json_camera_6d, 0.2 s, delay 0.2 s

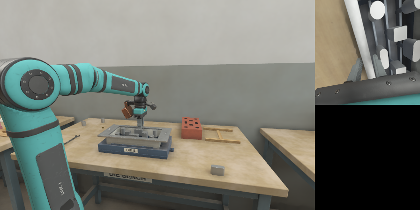R -98 135 902, -1 99 14, -21 14 -97, 29. Camera 408, -1 -98 -21
{"arm": {"position": [-0.098, 0.135, 0.902], "rotation": [0.978, 0.036, -0.207, -0.210, 0.140, -0.968], "gripper": 0.029}}

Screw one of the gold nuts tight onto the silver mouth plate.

{"arm": {"position": [-0.098, 0.131, 0.901], "rotation": [0.978, 0.035, -0.208, -0.210, 0.132, -0.969], "gripper": 0.026}}
